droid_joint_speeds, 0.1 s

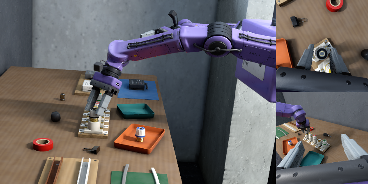R joints 119 108 61 144 63 19 4, 474 -235 1064, 82 54 -16, 56 -82 13, 94. L joints 106 -8 30 39 101 72 59, 726 116 891, 39 30 -87, 63 -78 1, 41. Torso joints 692. Camera 864 1572 1412, -18 -94 -29, -98 17 7

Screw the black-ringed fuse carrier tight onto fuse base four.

[-0.01, 0.00, 0.00, 0.00, 0.01, 0.00, -0.01, 0.00, -0.16, -0.08, 0.00, -0.36, 0.03, 0.23, -0.22, 0.56, 0.000]
